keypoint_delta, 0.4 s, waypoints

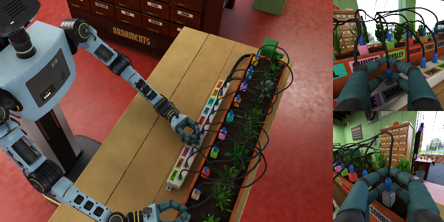R 53 1041 337, 99 -5 14, 14 -1 -99, 2, tips 19 -8 132, 19 10 132, -19 11 129, -19 -12 129. L 123 1128 687, 64 -6 -76, -75 13 -64, 1, tips 18 6 131, 19 -11 132, -19 -9 130, -19 13 130. Base. Camera 1202, 0 81 59, 100 0 0

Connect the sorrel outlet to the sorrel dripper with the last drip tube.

R504511499502503496500504505t500508497i500488495m500498499r500502499 L503512499503505504496507498t500473482i500539471m500535475r500465477 B500500500
